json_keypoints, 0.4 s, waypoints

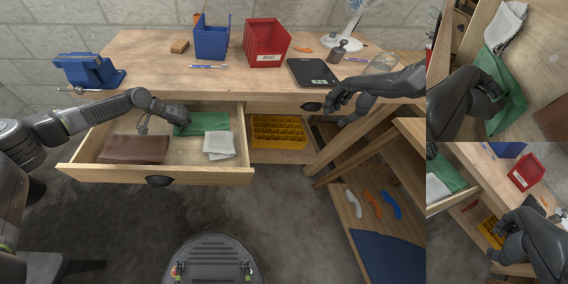R 437 -318 982, 0 1 -100, 96 29 0, 30, tips 15 24 125, 21 69 126, 4 69 126, -13 70 122, -27 72 109. L 607 138 754, 34 -1 -94, 1 100 0, 8, tips 14 -37 124, 20 -60 126, 4 -60 125, -14 -60 122, -29 -61 111. Base. Head 0 46. Camera 144 -1 1270, 59 0 -81, 0 -100 0
{"right": {"points": [437.3, -318.6, 1101.7, 413.5, -325.1, 981.6, 461.3, -310.6, 981.7], "thumb": [14.8, 24.2, 124.8], "index": [20.8, 69.1, 125.6], "middle": [3.9, 69.2, 125.5], "ring": [-13.0, 70.1, 121.8], "little": [-27.4, 71.8, 109.2]}, "left": {"points": [565.8, 138.6, 866.3, 607.1, 151.8, 753.5, 606.8, 123.5, 753.6], "thumb": [14.3, -36.5, 123.5], "index": [20.2, -59.5, 125.9], "middle": [3.7, -60.1, 125.0], "ring": [-13.5, -59.8, 122.4], "little": [-29.5, -60.8, 110.6]}, "base": [0.0, 0.0, 0.000], "head": [0.001, 0.799]}

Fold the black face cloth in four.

{"right": {"points": [437.3, -318.9, 1101.6, 413.6, -325.3, 981.5, 461.2, -310.8, 981.7], "thumb": [14.7, 23.9, 125.0], "index": [20.7, 69.0, 125.6], "middle": [3.9, 69.1, 125.6], "ring": [-13.0, 70.2, 121.8], "little": [-27.9, 71.9, 109.2]}, "left": {"points": [566.8, 141.8, 865.3, 608.3, 169.2, 752.4, 607.2, 112.0, 752.6], "thumb": [15.3, -21.3, 124.1], "index": [21.5, -73.0, 124.9], "middle": [4.3, -72.8, 125.2], "ring": [-12.6, -72.5, 121.1], "little": [-27.1, -75.0, 109.2]}, "base": [0.0, -0.1, 0.000], "head": [-0.002, 0.798]}
